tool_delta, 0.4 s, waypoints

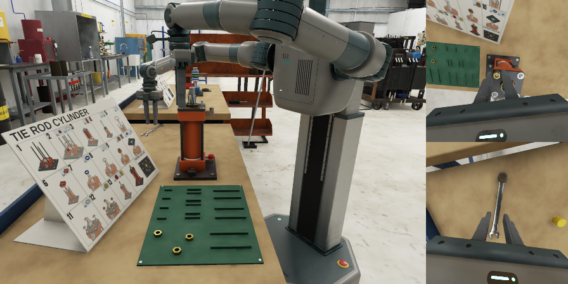R -318 386 1418, 0 100 0, 96 0 -30, 34. L -104 179 908, 0 100 0, -27 0 96, 25. Base. Camera 430, 0 33 94, 100 -1 0

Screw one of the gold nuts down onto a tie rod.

R500500500 L500500498500500378499 B500500500
